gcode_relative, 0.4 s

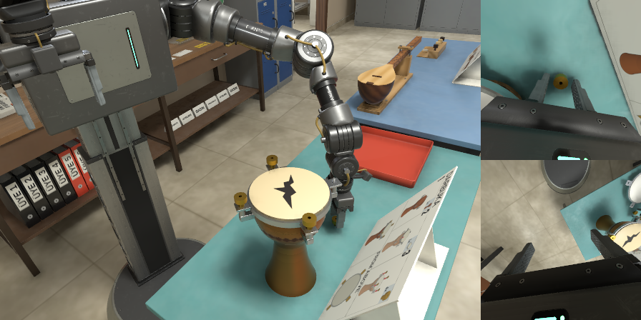R 360 -143 545, 0 0 -100, 0 100 0, 110. L 531 415 30, 0 0 -100, 85 -53 0, 44. Base. Camera 989 -207 780, -69 45 -57, 60 79 -10

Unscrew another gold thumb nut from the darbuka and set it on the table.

T2 G91 G1 X1.0 Y-0.2 Z85.6 A-0.2 B-0.2 C-10.8 S43.9
